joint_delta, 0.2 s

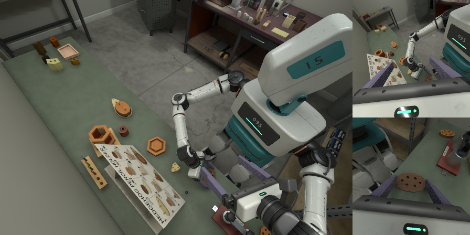R joints 65 21 -77 90 -77 76 -68, 355 59 869, -41 50 -76, 77 64 1, 99. L joints 89 33 -36 84 120 -101 143, 435 80 1266, -11 -79 -60, -97 21 -10, 128. Torso joints 353. Base. Camera 678 119 1789, -33 -43 -84, -86 51 7

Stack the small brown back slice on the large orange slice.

R505501503503504504504490 B500500500
